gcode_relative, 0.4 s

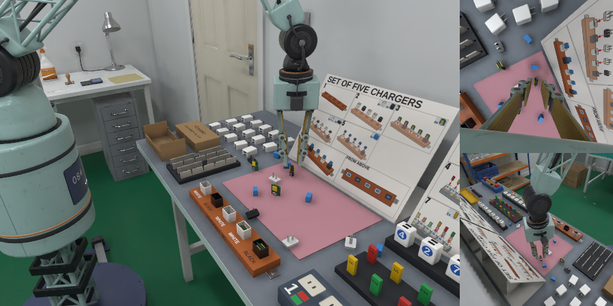R 790 -21 62, 0 0 -100, 99 -15 0, 28. Base. Camera 573 -895 536, 3 89 -45, 100 -6 -5

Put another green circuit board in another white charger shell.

G91 G1 X-1.4 Y-0.7 Z-9.2 A-0.1 B0.1 C-0.4 S28.4
